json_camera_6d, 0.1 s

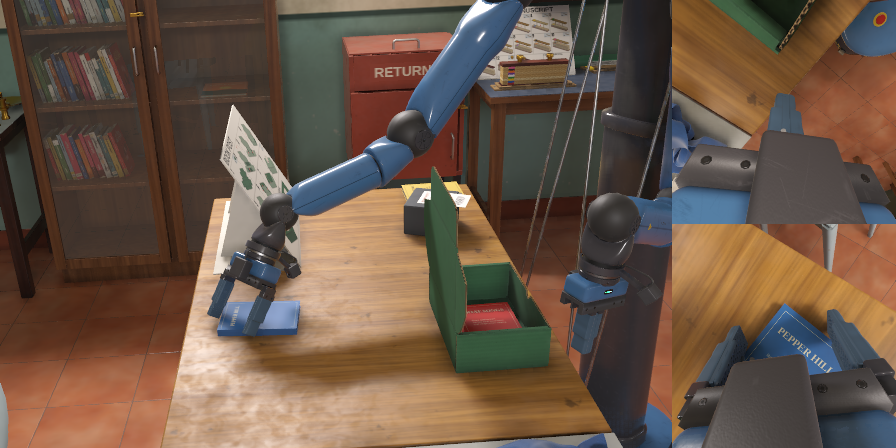R -196 182 1494, -39 92 -9, -73 -25 64, 94. L 402 195 1284, -10 92 38, 87 -11 49, 0. Base. Camera 788, -4 -91 -41
{"right": {"position": [-0.196, 0.182, 1.494], "rotation": [-0.564, -0.313, -0.764, -0.727, -0.251, 0.640], "gripper": 0.094}, "left": {"position": [0.402, 0.195, 1.284], "rotation": [-0.488, -0.374, 0.789, 0.867, -0.108, 0.486], "gripper": 0.000}, "base": [0.000, 0.000, 0.000]}

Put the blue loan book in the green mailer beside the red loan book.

{"right": {"position": [-0.176, 0.173, 1.514], "rotation": [-0.593, -0.314, -0.741, -0.696, -0.263, 0.668], "gripper": 0.094}, "left": {"position": [0.402, 0.195, 1.284], "rotation": [-0.488, -0.374, 0.789, 0.867, -0.108, 0.486], "gripper": 0.000}, "base": [0.000, 0.000, 0.000]}
